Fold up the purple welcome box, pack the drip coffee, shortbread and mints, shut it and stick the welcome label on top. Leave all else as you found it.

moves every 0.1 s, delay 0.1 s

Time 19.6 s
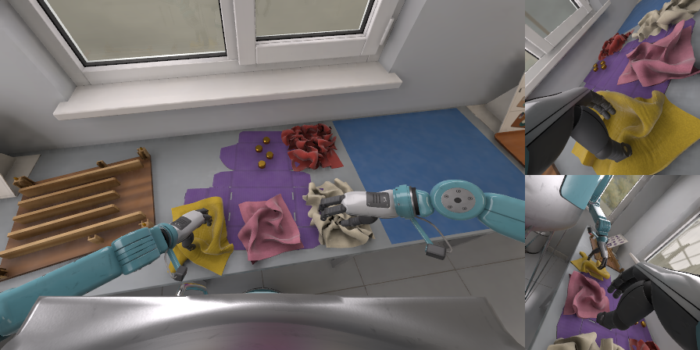C557 R544620296470595508408469523040t515519625i521574625m504574625e631559244 L454654298501600503458503409062t515492624i521415626m504415625e385588234 E500556

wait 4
Lt500498500i500501500m500501500
Lt500494500i500504500m500505500
hold
Li500505500m500505500
Lt500495500i500505500m500505500
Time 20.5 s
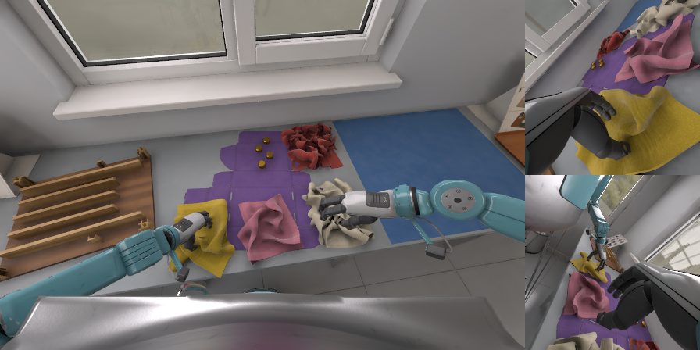C557 R544620296470595508408469523040t515519625i521574625m504574625e631559244 L454656298501600503458503409053t515488624i521419626m504419625e386589233 E500556

Li500505500m500505500
Lt500496500i500505500m500505500
Lt500496500i500505500m500505500
Lt500496500i500506500m500505500
Lt500496500i500506500m500505500
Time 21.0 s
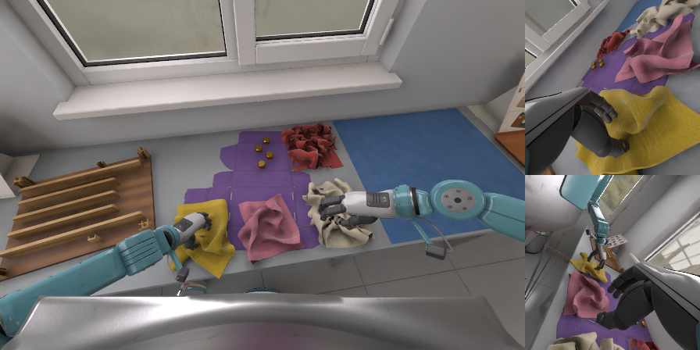C557 R544620296470595508408469523040t515519625i521574625m504574625e631559244 L454656298501600503458503409041t515483624i521427626m504427625e386589233 E500556

Lt500496500i500506500m500505500
Lt500496500i500506500m500505500
Lt500495500i500506500m500505500
Lt500495500i500506500m500505500
Lt500495500i500506500m500505500
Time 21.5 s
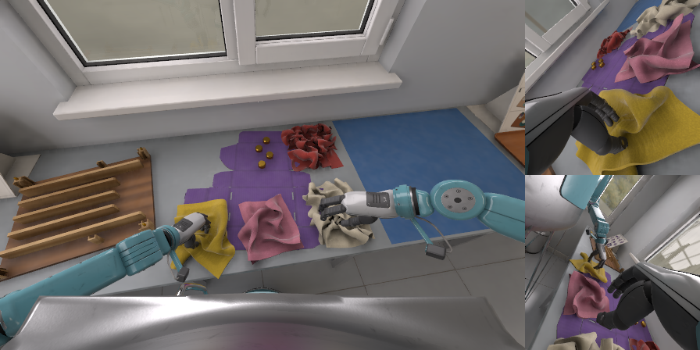C557 R544620296470595508408469523040t515519625i521574625m504574625e631559244 L454656298501600503458503409028t515478624i521436626m504435625e386589233 E500556

Lt500495500i500506500m500505500
Lt500495500i500506500m500505500
Lt501494500i500507500m500505500
Lt501494500i500507500m500505500
Lt501493500i500507499m500505500
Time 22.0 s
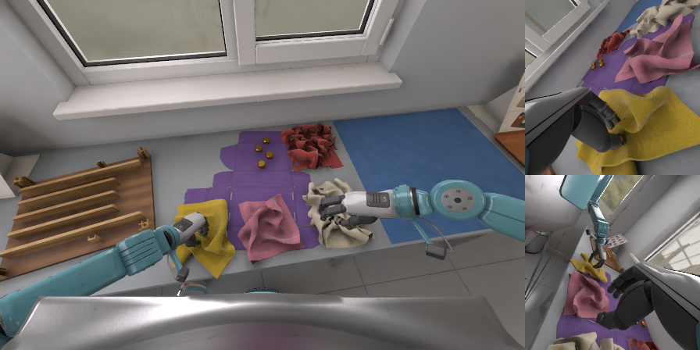C557 R544620296470595508408469523040t515519625i521574625m504574625e631559244 L454656298501600503458503409015t515473625i521445626m504442626e386589233 E500556

Lt500493500i500508498m500506500
Lt500492499i500507498m500506499
Lt500496499m500506499
Li500502499m500506499
Lm500506500
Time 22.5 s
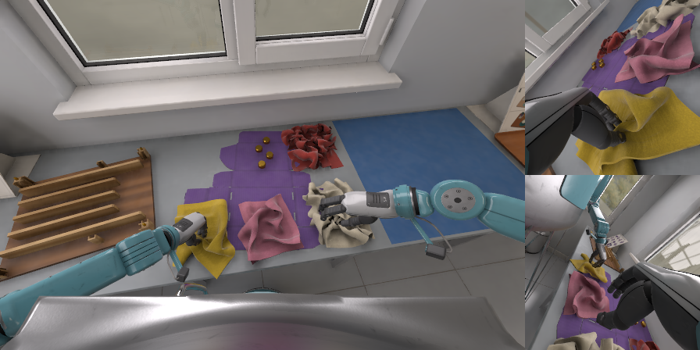C557 R544620296470595508408469523040t515519625i521574625m504574625e631559244 L454656298501600503458504409008t515472625i522449626m504448626e386589233 E500556

Lt501484496i499508497m500503498
Lt503471491i498517493m501506495
Lt504460483i497524488m501510492
Li498524487
Lt505462482i499525487
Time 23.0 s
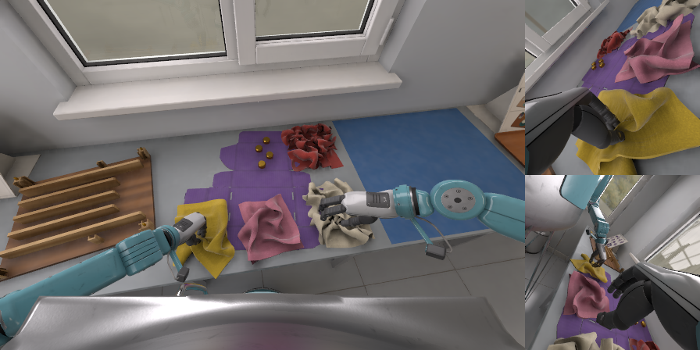C557 R544620296470595508408469523040t515519625i521574625m504574625e631559244 L454656298501600503458504409004t514469625i520450625m503449625e386589233 E500556

Lm502512493
L500500500t505462482m502512494
L500499500
L500491501t505461482m504512494
L499479502501500499500
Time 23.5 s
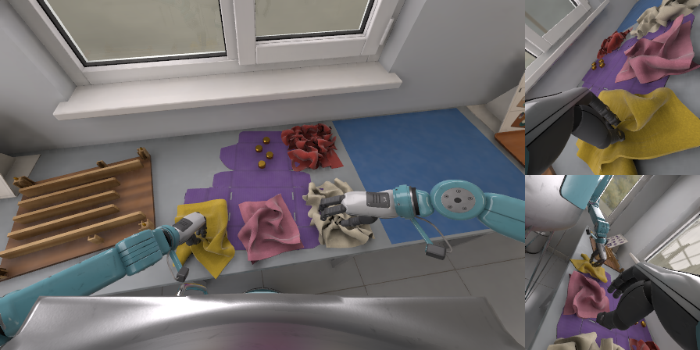C557 R544620296470595508408469523040t515519625i521574625m504574625e631559244 L454654298501600503458503409003t515469625i521450625m502450625e385589234 E500556

L498470504i497525486
L498467505501500499500e488486509
L497464511503500499500
L494462518504500498500m504512493
L493462523505500498500
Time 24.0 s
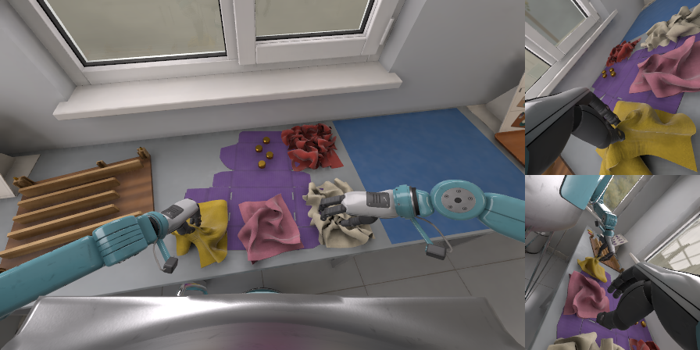C557 R544620296470595508408469523040t515519625i521574625m504574625e631559244 L452636303504600508458509410003t515468625i521450626m502450625e379581238 E500556

L492464525505500498500
L493469525505500498500t505461482
L493474523504500498500
L495483515503500498500
hold
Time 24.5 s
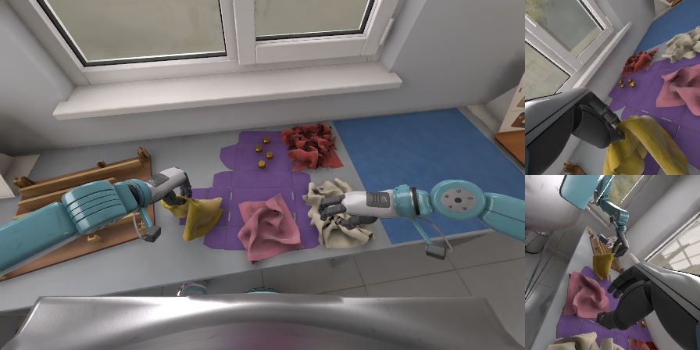C557 R544620296470595508408469523040t515519625i521574625m504574625e631559244 L449621315507599515459517411003t515468625i521449626m501450625e376576243 E500556

hold
hold
hold
hold
hold
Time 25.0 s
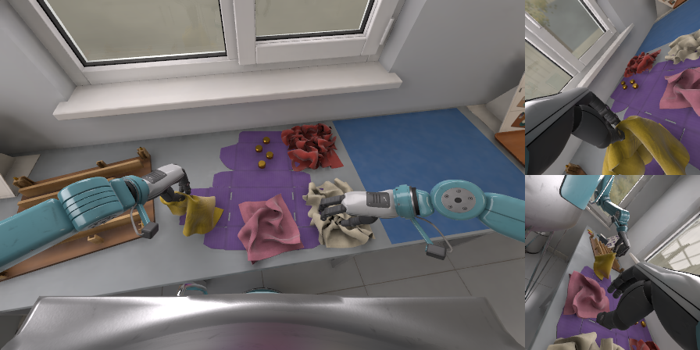C557 R544620296470595508408469523040t515519625i521574625m504574625e631559244 L449621316507598516459518411003t515468625i521449626m501450625e376575243 E500556

hold
hold
hold
hold
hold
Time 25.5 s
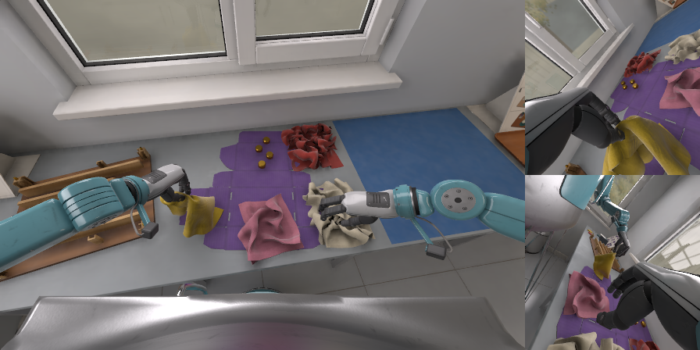C557 R544620296470595508408469523040t515519625i521574625m504574625e631559244 L449621315507598516459518411003t515468625i521449626m501450625e376575243 E500556

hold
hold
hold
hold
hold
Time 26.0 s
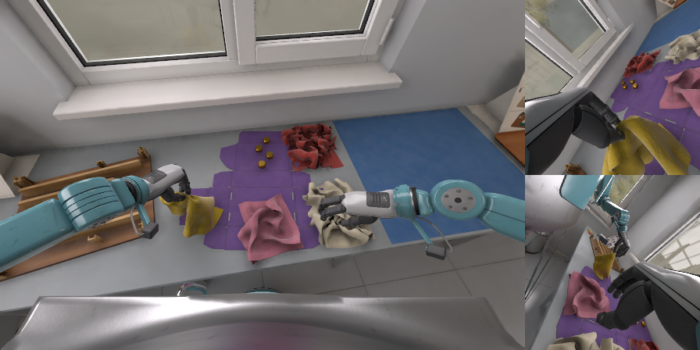C557 R544620296470595508408469523040t515519625i521574625m504574625e631559244 L449621315507598516459518411003t515468625i521449626m501450625e376575243 E500556

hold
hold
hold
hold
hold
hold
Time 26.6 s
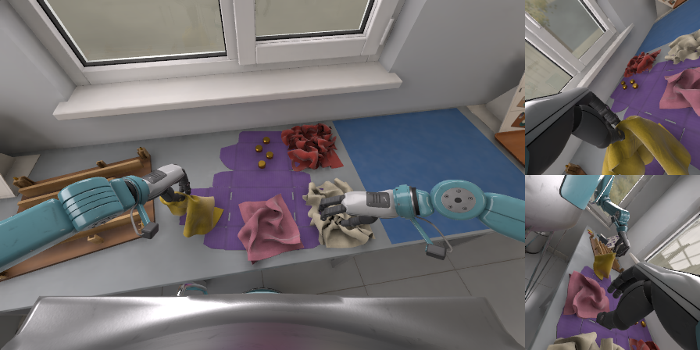C557 R544620296470595508408469523040t515519625i521574625m504574625e631559244 L449621315507598516459518411003t515468625i521449626m502450625e376575243 E500556

R491503502498507498500i500501500m500501500 L496500510
R481506505497515496500t500494500i500506500m500506500 L492500521501500499500
R475507506497518496500t500488500i500512500m500512500e489526505 L489500526502500499500
R474507507497519496500t500485500i500515500m500515500e482540499 L488500527502500499500
R475509508497521496500e475549496 L488499528502500499500
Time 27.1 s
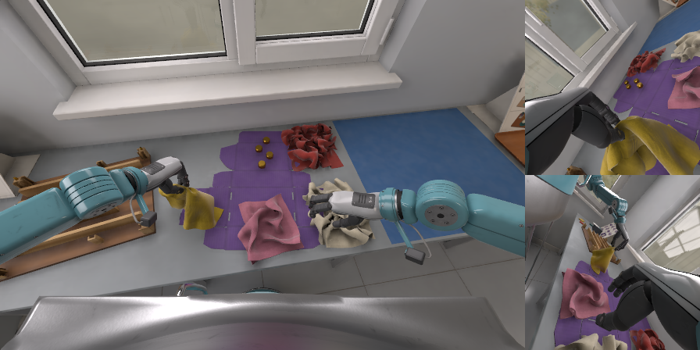C557 R537622298475596509412474539050t515514625i521580625m504580625e628565246 L446621323508598517459519411003t515468625i521449626m502450625e376575246 E500556

R473511510496525495500i500505500e463557496 L487499533503500499500
R468515511495528493500 L484500539504500499500
R465517512495529493500 L482500544504500498500
R466520510495526493500 L482500545504500498500
R469522508496521494500 L483500544504499498500
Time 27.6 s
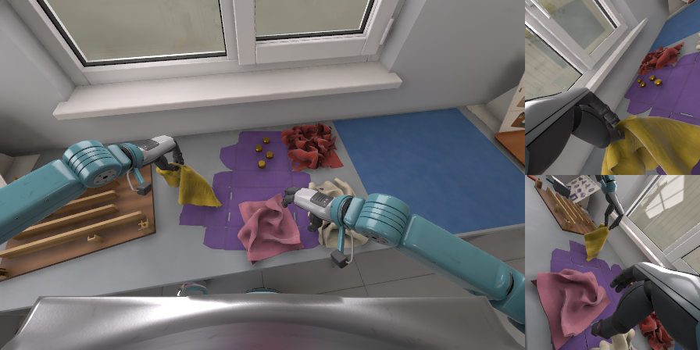C557 R520630303490599508440488579072t515503625i521590625m504590625e599600245 L437621344511597522459525412003t515467625i521449626m501450626e379574256 E500556

R472525506496516494500 L484500544504499498500
R478526503496509496500 L485504542505500498500
R484526501497503497500 L486511539505500499500
R489526500498501498500 L489520532505500499500
R492524500498500499500 L493528526504500498500i496527486
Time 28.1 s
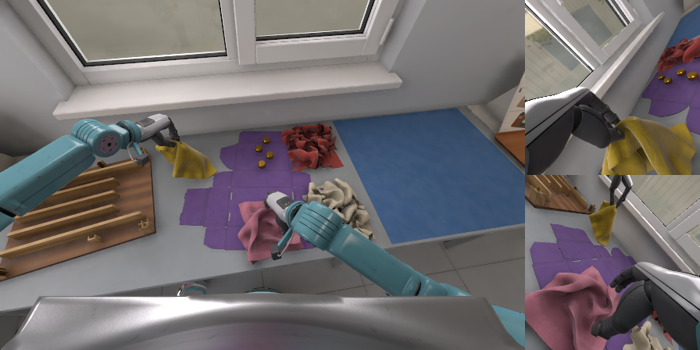C557 R509642305499600502457498590072t515503625i521590625m504590625e582607245 L430623365514595529460532414003t515467625i521449626m501450626e385575266 E500556

R496522500 L495532517
R498518500 L497531508
R500516500 L499530502501499501500m504513493
R500514500 L500529501t504461482
R500512500 L500529501
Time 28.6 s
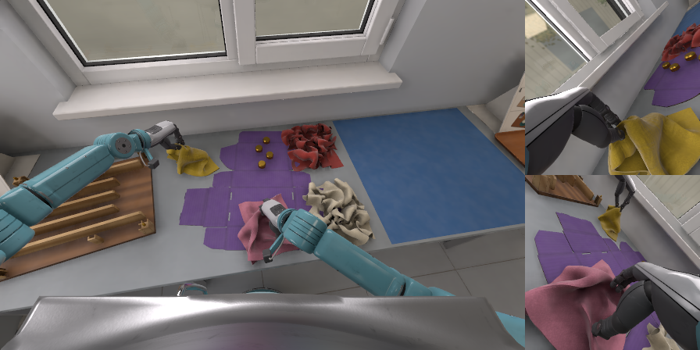C557 R507654306500600500457500590072t515503625i521590625m504590625e579608244 L428640373515593533461536415003t515467625i522449626m501450626e395581273 E500556

R500509500 L500528501
R500505499 L500520500m504514493
L500509499
R500500500 L500502500
Lm503514492
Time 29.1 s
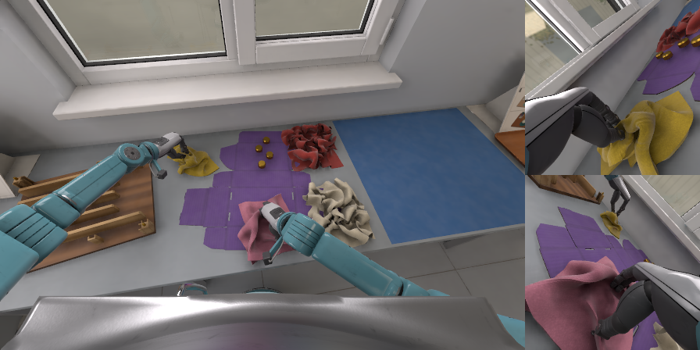C557 R507657305500600500457500590072t515503625i521590625m504590625e579609243 L428649374515593533461536415003t516467625i522449626m502450626e401586273 E500556

hold
hold
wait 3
R500501500 Lt503467486i496521490m501510494
R500502500 Lt501487495i499500499m500493498
Lt499510499i500480500m501478499
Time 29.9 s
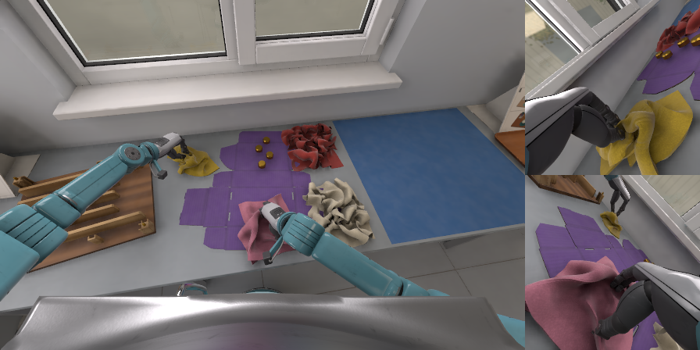C557 R507657305500600500457500590072t515503625i521590625m504590625e579609243 L428650374515593533461536415003t516467625i522449626m503449627e401586273 E500556

R500501500 L500499500t499517500i500476500m501476500
R500501500 Lt500521500i498476498m502480499
L499496500t500512500i499487499m501491499
L499485499t500504500i499496500e485486501
L499472498t500499500i500501500e475477500
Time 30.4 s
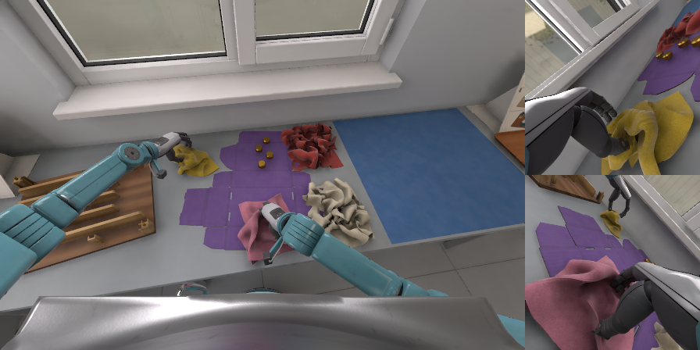C557 R507658305500600500457500590072t515503625i521590625m504590625e579609243 L428647373514593533461536415047t515485624i521422625m505423625e398583273 E500556

L499466495499500500500
L500466492498501500500
L505470481497503501500
L511477469495506502500
L516485461494508503500
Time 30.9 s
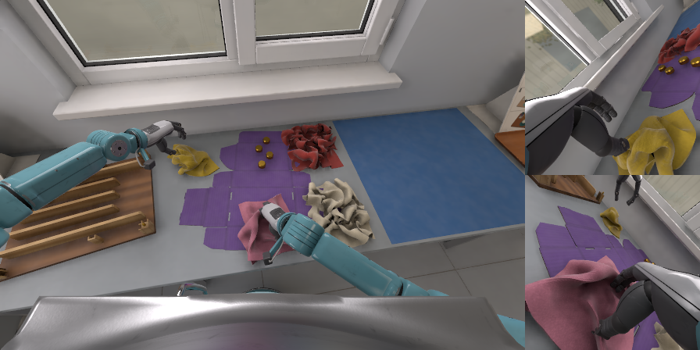C557 R507658305500600500457500590072t515503625i521590625m504590625e579609243 L430631365514595528457531416045t515483624i521423625m505423625e385573268 E500556

L519490458494510503500
L521494457495511503500
L522496457494512503500
L522497457494512503500
L521498459494511503500
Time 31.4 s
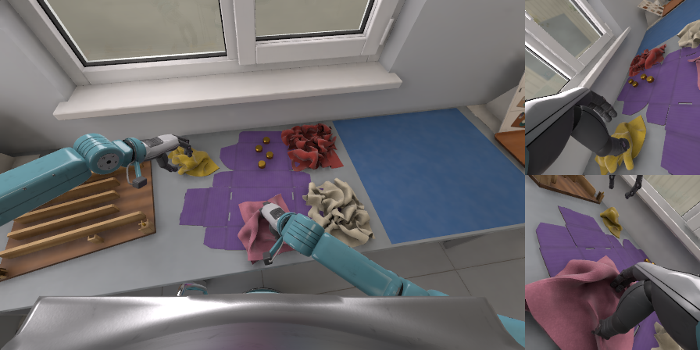C557 R507658305500600500457500590072t515503625i521590625m504591625e579609243 L439627345512598518441521422045t515483624i521423625m505423625e379570261 E500556

L519499464495509502500
L516500470496508502500
L510501482497505501500
hold
hold
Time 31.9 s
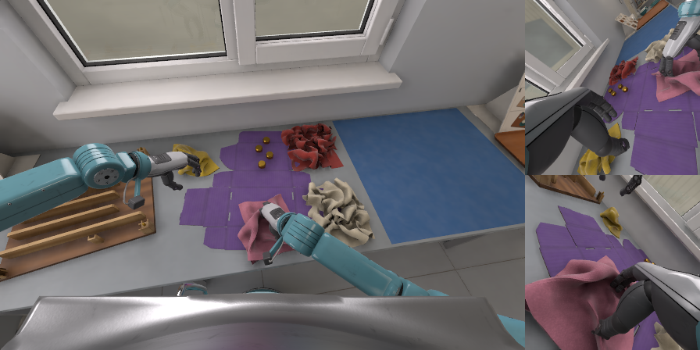C557 R507658305500600500457500590072t515503625i521590625m504591625e579609243 L447627329510599510430514430045t515483624i521423625m505423625e376567257 E500556

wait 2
R500502500
R500503500
hold
L500500500
Rm501500501
hold
Rt501501499i500497500m500497500
Rt500504500i500495500m500495500
R500502499i500495500
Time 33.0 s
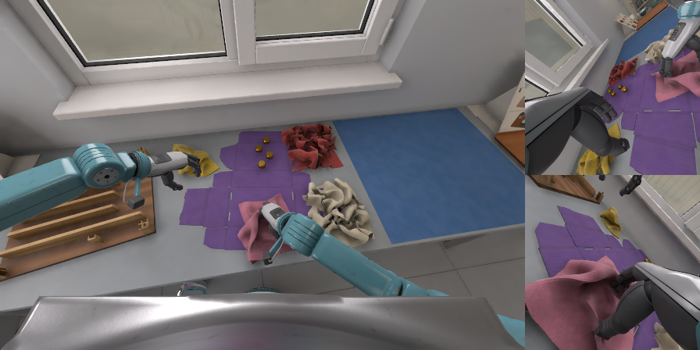C557 R507658306500600501457499590072t515502625i521590625m504590625e579609243 L447627329510599510430514430045t515483624i521423625m505423625e376567257 E500556

Rt500506500i500495500m500495500
Ri500495500m500495500
Ri500495500m500495500
Rt500505500i500495500m500495500
Rt500505500i500495500m500495500
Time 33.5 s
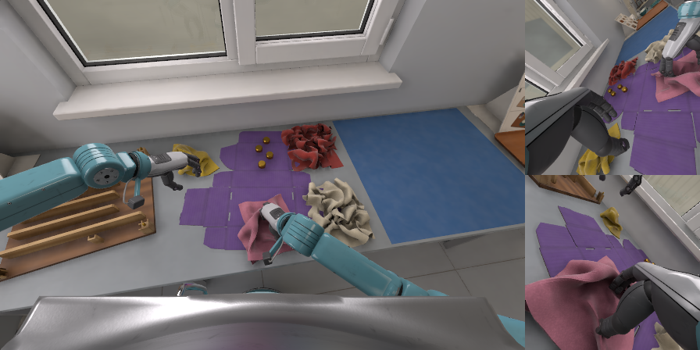C557 R507658306500600501457499590060t515507624i521581625m504584625e579609243 L446627329510599510430514430045t515483624i521423625m505423625e376567257 E500556

Rt500506500i500495500m500495500
Ri500495500m500495500
Rt500505500i500495500m500495500
Rt500505500i500495500m500495500
Rt500505500i500495500m500495500
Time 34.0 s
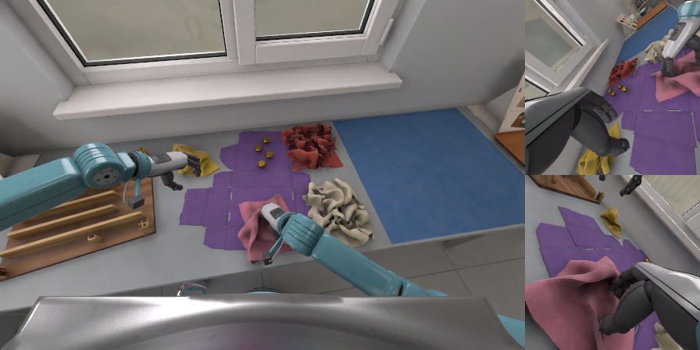C557 R507658306500600501457499590050t515512624i521576625m504578625e579609243 L446627329510599510430514430045t515483624i521423625m505423625e376567257 E500556

Rt500505500i500495500m500495500
Rt500505500i500494500m500495500
Rt500505500i500494500m500495500
Rt500505500i500494499m500495500
Rt500505500i500493499m500495500
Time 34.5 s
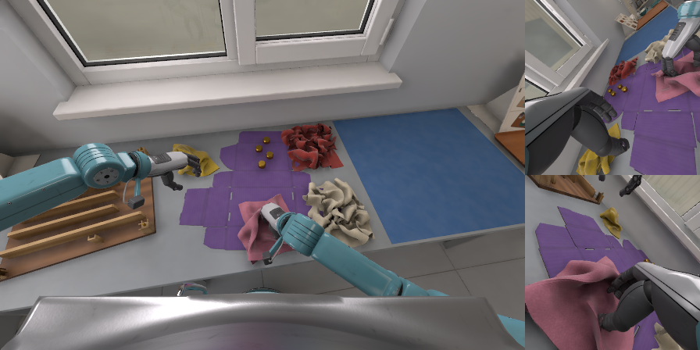C557 R507657306499600501457499590037t515518624i521571626m504569625e579609243 L447627329510599510430514430045t515483624i521423625m505423625e376567257 E500556

Rt500505500i500493500m500495500
Rt500505500m500495500
Rt500505500i500496500m500495500
Rt500505500i500494500m500495500
Rt500505500i500494500m500495500
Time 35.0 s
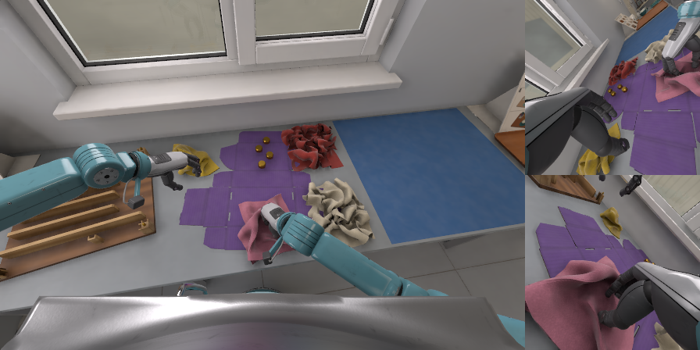C557 R507657306500600500457499590025t515523624i521563626m504562625e579609243 L447627329510599510430514430045t515483624i521423625m505423625e376567257 E500556

Rt500506500i500494500m500495500
Rt500506500i500493499m500495500
Rt500506500i500492499m500495500
Rt500506500i500492499m500495500
Rt500506500m500495500
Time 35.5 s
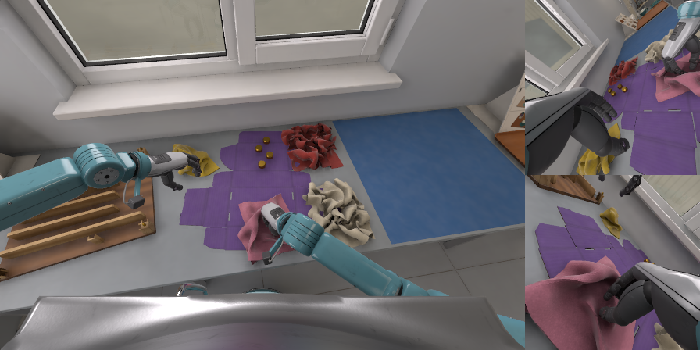C557 R507657306500600500457499590010t515529625i521555626m504555625e579609243 L447627329510599510430514430045t515483624i521423625m505423625e376567257 E500556

Rt500507500m500497500
Rt501508499
R501503497t501509499
R501503493t501509499e504500497
R501503491t501507499
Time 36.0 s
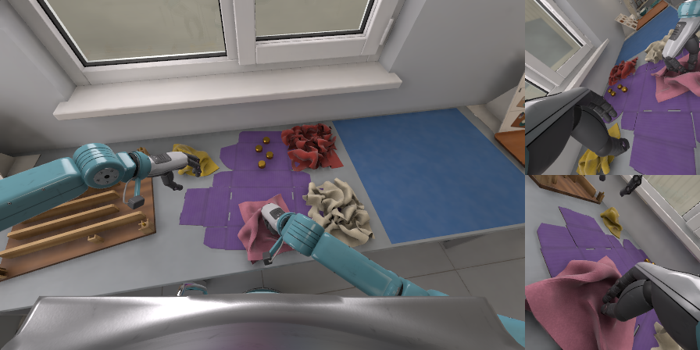C557 R507657304500600500457500590000t514537625i521550625m504551625e579609242 L446627329510599510430514430045t515483624i521423625m505423625e376567257 E500556

R500503491t502506498i499496499m500498499
R500503493t503517493i498487495m500493497
Rt505528485i498479489m501489494
Rt505531484i498477488m501489494
Rt506530484i499478488
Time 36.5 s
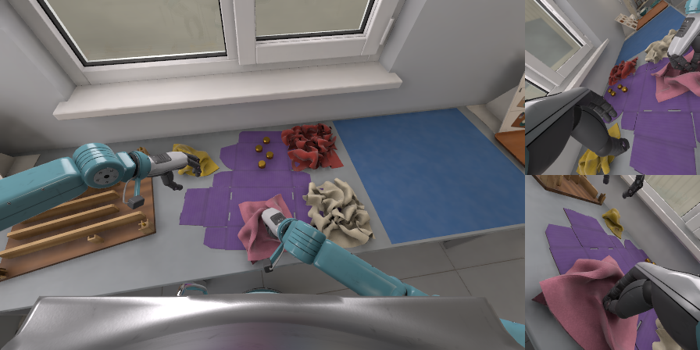C557 R507657302500600501457499590000t513543623i520550625m505549625e580609241 L447627329510599510430514430045t515483624i521423625m505423625e376567257 E500556

R500501498t505529484i498479488 L500500499
R500493498t503517491i499490494m497498497 L501499493500502500500
R500484499t501492500i500511500m497515500 L503498485501504499500
R503474503500502500500t500476502i501521501m498524501 L505497476501507498500
R508469506500504500500t500473502i500520501m499523501 L506496469501509498500
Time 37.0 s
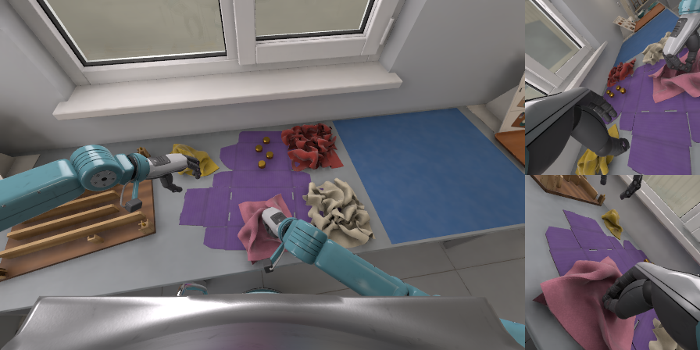C557 R507654301500600500457500590000t515544622i522551625m505552624e580608241 L447626326511599510429515432045t515483624i521423625m505423625e375566256 E500556

R518470512501508500500i499519501m499516501 L506495467501509498500
R528474519502512500500t500491500m499507500 L506495469501508498500
R535479523502514500500 L506496473501507499500
R537483525502515501500e513494504 L506497476501507499500
R537488525503515501500e513494504 L504498480501506499500
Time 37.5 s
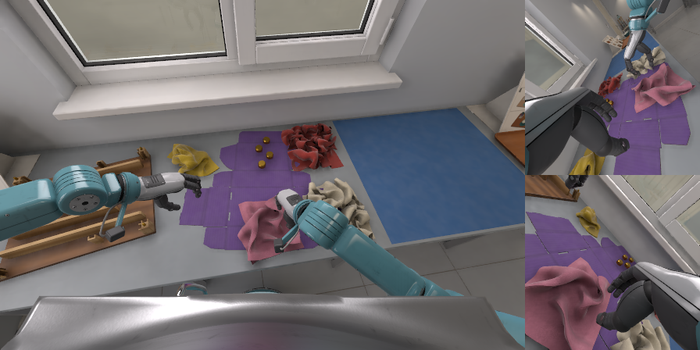C557 R518640309500600503473497596044t515518624i521576626m504576625e584607243 L450624310515598511420518443045t515483624i521423625m505423625e370560249 E500556

R535490524503515500500 L504498483500505498500
R532493522502514500500 L503498485500504499500
R526495518502512500500 L502498488500503499500
R515498510 L501499493
R505500503 L501500498500501500500
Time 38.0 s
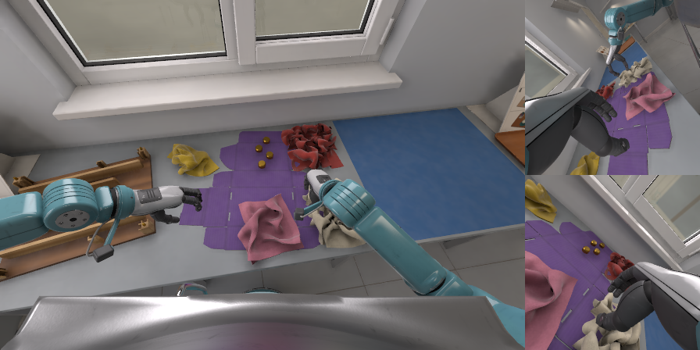C557 R536635321499600507498493600044t515517624i521576626m504576625e589605244 L452623301518598511415521451045t515483624i521423625m505423625e368557245 E500556

R501500501
R500500500
R500500500500501500500 B500501501
B501502508
B502503521
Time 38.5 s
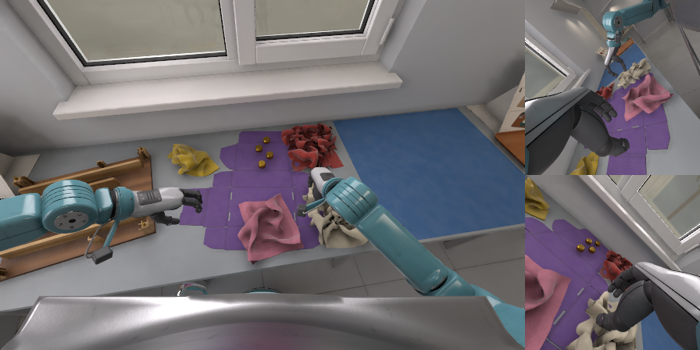C557 R537635322500600507500493600044t515517624i521576626m504577625e589605245 L452623301518598510415521452045t515483624i521423625m505423625e368557245 E500556

B502506535
B503508548
B504510558
B505511565
L500500500 B505512569
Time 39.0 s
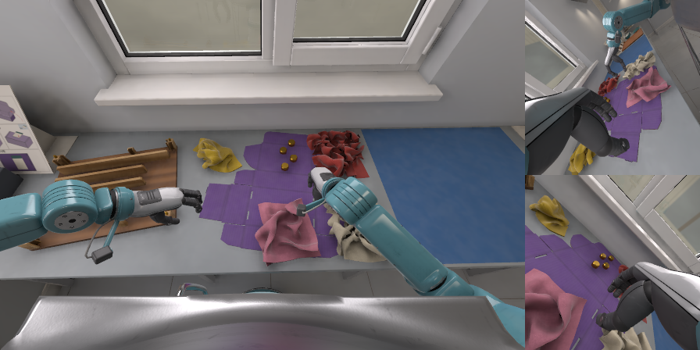C557 R537635322500600507501493600044t515517624i521576626m504577625e589605244 L452623301518598511415521451045t515483624i521423625m505423625e368556245 E500556

B505511569
B505511565
B504510559
B503508549
B503506537
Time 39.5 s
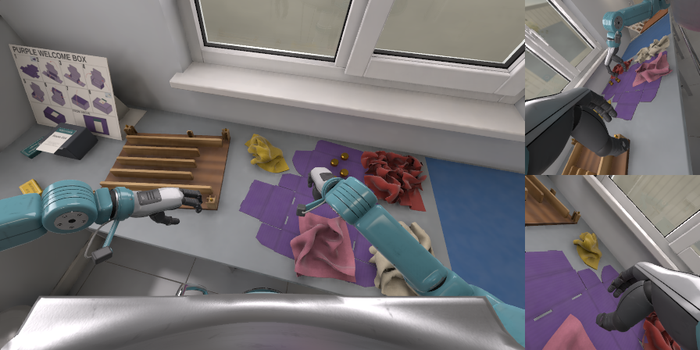C557 R537635322500600507501493600044t515517624i521576626m504577625e588605246 L452623301518598510415521452045t515483624i521423625m505423625e368556243 E500556

B502504524
hold
hold
hold
hold
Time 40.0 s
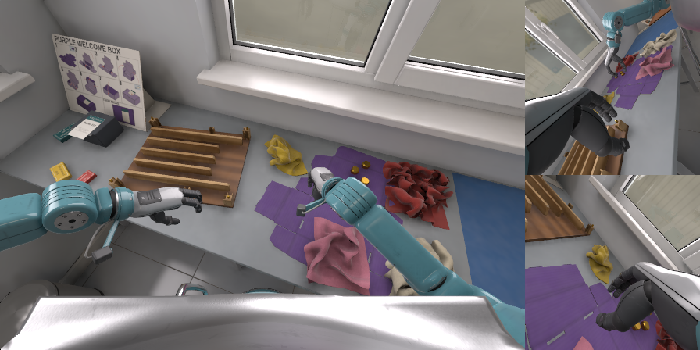C557 R537635322500600507501493600044t515517624i521576626m504577625e589605244 L452623301518598510415521452045t515483624i521423625m505423625e368556245 E500556

hold
R514501506499501500500
R529502513499503500500
R539504518498504500500
R543505519498504500500
